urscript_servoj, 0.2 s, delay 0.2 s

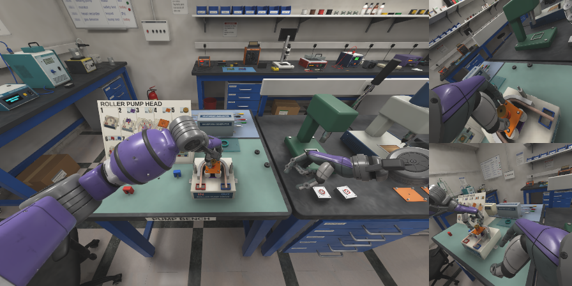R joints 4 81 0 115 122 -40 0, 386 -237 185, -19 68 -71, 96 27 0, 26, tips 15 18 124, 15 75 125, 6 44 74, -10 40 66. L joints 70 27 -59 107 39 -78 35, 498 5 133, 0 0 -100, -87 49 0, 32, tips 15 -23 124, 24 -70 126, 7 -69 126, -10 -40 65. Torso joints 495. Base. Head 0 41. Camera 134 0 546, 75 0 -66, 0 -100 0
servoj([0.0676, 1.4113, -0.0060, 2.0018, 2.1215, -0.7045, 0.0072]) # right
rq_move(186) # right
set_thumb([0.015, 0.018, 0.124]) # right
set_index([0.015, 0.075, 0.125]) # right
set_middle([0.006, 0.044, 0.074]) # right
set_ring([-0.010, 0.040, 0.066]) # right
servoj([1.2149, 0.4730, -1.0359, 1.8606, 0.6842, -1.3590, 0.6074]) # left
rq_move(171) # left
set_thumb([0.015, -0.023, 0.124]) # left
set_index([0.024, -0.070, 0.126]) # left
set_middle([0.007, -0.069, 0.126]) # left
set_ring([-0.010, -0.040, 0.065]) # left
set_torso([0.495])
set_base([0.000, 0.000, 0.0000])
set_head([0.0013, 0.7217])

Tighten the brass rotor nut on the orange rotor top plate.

servoj([0.0741, 1.4101, -0.0137, 2.0009, 2.1190, -0.7047, 0.0084]) # right
set_index([0.015, 0.074, 0.125]) # right
servoj([1.1947, 0.2225, -1.0672, 1.7868, 0.2516, -1.9035, 1.3543]) # left
rq_move(241) # left
set_thumb([0.015, -0.032, 0.125]) # left
set_index([0.024, -0.059, 0.126]) # left
set_middle([0.006, -0.059, 0.126]) # left
set_ring([-0.010, -0.040, 0.066]) # left
